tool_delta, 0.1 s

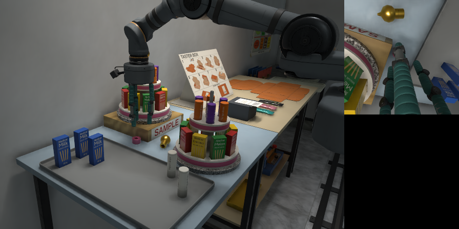R -100 351 892, 2 100 -1, 47 -2 -88, 52. Base. Camera 447, 1 34 94, 100 -4 0

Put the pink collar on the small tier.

R492485535502499506500 B500500500
